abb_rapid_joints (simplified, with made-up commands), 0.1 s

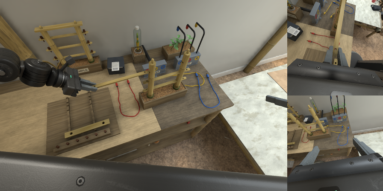R joints 85 105 -93 131 -32 0 -95, 423 -452 398, 69 37 -61, 48 -88 0, 110. L joints 84 69 -104 123 -32 -1 -107, 464 256 300, 30 -62 -72, -90 -43 0, 16. Torso joints 913. Base. Head 5 57. Camera 120 6 795, 54 4 -84, 8 -100 0
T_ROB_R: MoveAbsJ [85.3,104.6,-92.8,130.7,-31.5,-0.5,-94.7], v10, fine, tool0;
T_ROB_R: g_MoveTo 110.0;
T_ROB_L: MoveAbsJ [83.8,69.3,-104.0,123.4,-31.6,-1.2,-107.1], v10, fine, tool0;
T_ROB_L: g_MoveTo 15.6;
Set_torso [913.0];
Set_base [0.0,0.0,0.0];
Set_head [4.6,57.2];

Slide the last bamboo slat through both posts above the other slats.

T_ROB_L: MoveAbsJ [83.6,67.1,-103.6,123.1,-31.5,-2.6,-105.8], v100, fine, tool0;
T_ROB_L: g_MoveTo 0.0;
